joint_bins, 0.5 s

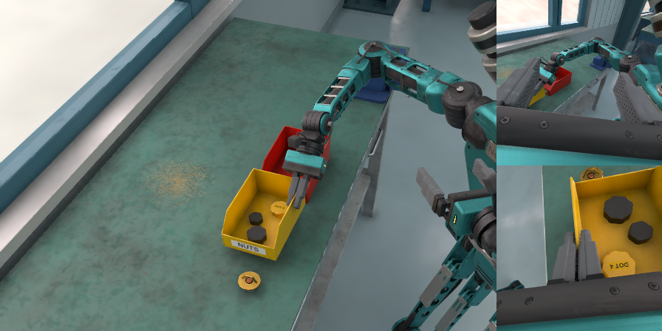R joints 67 81 -76 116 -81 32 -17, 484 -253 110, 56 57 -60, 69 -73 -4, 7. L joints 69 35 -16 102 -48 78 -25, 368 105 462, -17 -98 -7, -98 18 -3, 94. Torso joints 173. Camera 955 684 1161, -27 -70 -66, -92 38 -3

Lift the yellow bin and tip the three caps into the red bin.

163 145 163 123 176 217 185 0 128 128 128 128 128 128 128 255 128
